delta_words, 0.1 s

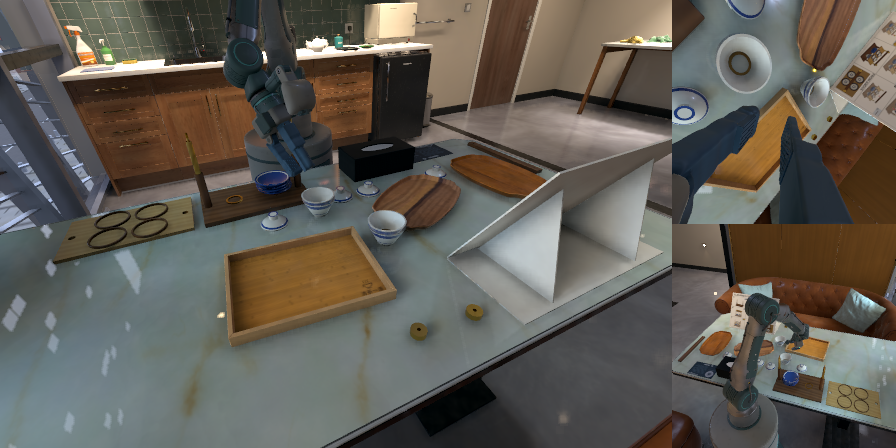R -78 281 650, 50 80 -34, 66 -60 -46, 31. Base. Camera 1187, -2 56 83, 100 3 0

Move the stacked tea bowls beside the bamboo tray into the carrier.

R right 54 down 25 near 16 tipaway 1 cw 4 tipleft 2 B500500500
